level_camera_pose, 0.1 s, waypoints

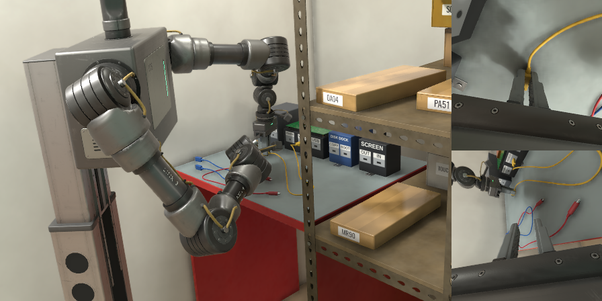R 41 569 1543, 18 43 88, 43 77 -47, 26. L 91 679 1931, -4 100 -1, -46 -2 -89, 9. Base. Camera 698, -3 32 95, 100 9 0
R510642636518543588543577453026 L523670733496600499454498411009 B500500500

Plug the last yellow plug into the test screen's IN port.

R510642636520545587545575451026 L523662733496600497462496408000
